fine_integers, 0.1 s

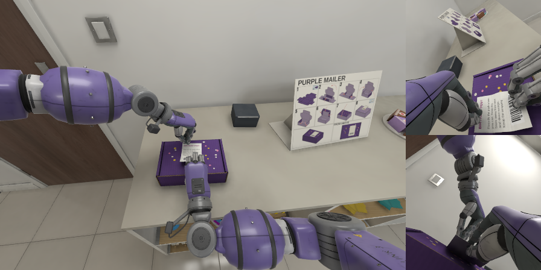R 448 38 102, 87 10 -49, 49 2 87, 0, tips 15 43 124, 21 54 125, 4 54 125, -12 49 121. L 531 60 116, 0 0 -100, -45 89 0, 0, tips 13 -40 124, 22 -49 125, 4 -50 125, -13 -51 122. Base. Head 0 46. Camera 164 0 524, 70 0 -72, 0 -100 0
44827,3778,10155,15332,16602,10011,0,1536,4335,12424,2122,5425,12513,363,5399,12481,-1188,4939,12051,53100,5961,11639,7333,-30531,-11,0,1333,-4041,12369,2227,-4858,12503,378,-5027,12492,-1253,-5111,12178,0,0,0,-7,7994

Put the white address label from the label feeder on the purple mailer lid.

44823,3771,10165,15350,16564,9997,0,1640,5431,11981,2041,4534,12144,433,4979,12307,-1187,4945,12050,52962,5347,10298,7341,-30535,24,0,1451,-4418,12213,2207,-5013,12514,382,-4989,12476,-1253,-5132,12177,1,1,0,-19,7988
